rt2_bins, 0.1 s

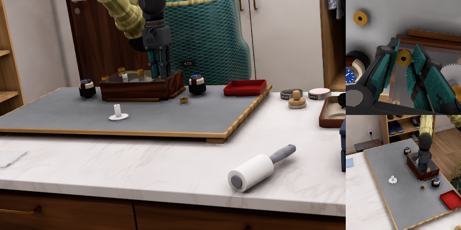R 764 55 124, 1 -1 -100, -31 -95 0, 22. Camera 2530 615 540, -91 -28 -29, -25 96 -13

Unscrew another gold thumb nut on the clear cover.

0 128 128 128 128 129 172 227
